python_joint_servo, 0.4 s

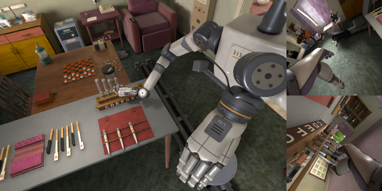R joints -15 49 -17 79 -56 -69 37, 360 -688 962, -14 -99 0, 99 -14 -1, 15, tips 15 31 124, 24 61 125, 6 61 125, -10 43 56, -22 42 51. L joints 105 30 -72 97 72 -98 63, 572 88 1417, 0 0 -100, -100 0 0, 96, tips 15 12 123, 21 -106 124, 4 -106 125, -13 -107 122, -28 -104 102. Torso joints 897. Base. Camera 748 147 1816, -40 -55 -74, -74 67 -10
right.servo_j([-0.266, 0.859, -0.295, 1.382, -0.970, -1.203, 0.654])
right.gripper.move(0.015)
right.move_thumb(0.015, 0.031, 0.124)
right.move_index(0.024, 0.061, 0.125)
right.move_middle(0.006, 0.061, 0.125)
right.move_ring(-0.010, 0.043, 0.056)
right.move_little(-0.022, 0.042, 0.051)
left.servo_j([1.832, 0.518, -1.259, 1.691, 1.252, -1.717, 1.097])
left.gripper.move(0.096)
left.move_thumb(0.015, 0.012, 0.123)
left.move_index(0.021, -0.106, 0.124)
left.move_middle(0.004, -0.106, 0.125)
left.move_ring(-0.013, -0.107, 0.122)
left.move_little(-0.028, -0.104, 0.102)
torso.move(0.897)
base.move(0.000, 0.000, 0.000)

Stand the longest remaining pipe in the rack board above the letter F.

right.servo_j([-0.264, 0.856, -0.298, 1.376, -0.974, -1.200, 0.660])
right.gripper.move(0.001)
right.move_thumb(0.015, 0.030, 0.124)
right.move_index(0.024, 0.060, 0.125)
right.move_middle(0.006, 0.060, 0.125)
right.move_little(-0.021, 0.041, 0.051)
